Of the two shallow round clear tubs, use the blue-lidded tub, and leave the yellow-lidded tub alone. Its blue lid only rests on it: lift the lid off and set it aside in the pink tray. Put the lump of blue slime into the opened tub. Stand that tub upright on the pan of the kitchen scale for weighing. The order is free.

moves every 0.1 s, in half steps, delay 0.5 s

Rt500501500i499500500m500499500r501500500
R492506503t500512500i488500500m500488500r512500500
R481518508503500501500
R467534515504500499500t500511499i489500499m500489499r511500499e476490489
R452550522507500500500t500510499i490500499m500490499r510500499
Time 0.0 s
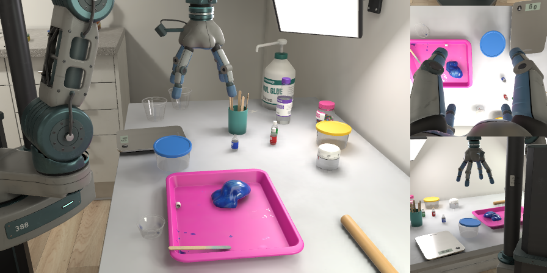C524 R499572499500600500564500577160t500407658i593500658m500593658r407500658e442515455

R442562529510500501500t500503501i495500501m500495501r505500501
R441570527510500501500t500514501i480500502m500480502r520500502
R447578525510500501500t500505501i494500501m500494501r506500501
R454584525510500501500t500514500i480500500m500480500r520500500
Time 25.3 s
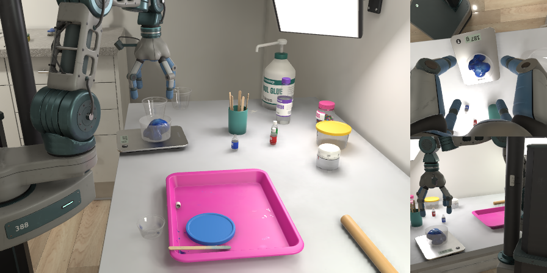C524 R462592554500600500571500570126t500427657i572500658m500573658r428500658e434518488

hold
hold
hold
hold
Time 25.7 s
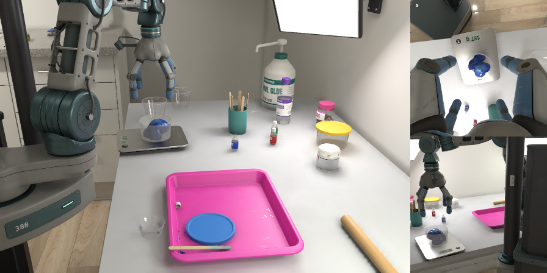C524 R462592554500600500571500570126t500427657i572500658m500573658r428500658e434518488

done
